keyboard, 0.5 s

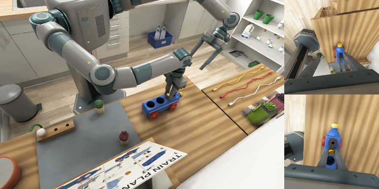R 197 623 517, 0 100 0, 48 0 -87, 25. L 351 505 680, -49 83 -27, 48 0 -87, 99. Base. Camera 1506, 5 77 63, 100 -7 0

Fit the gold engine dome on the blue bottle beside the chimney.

R> w1 z26
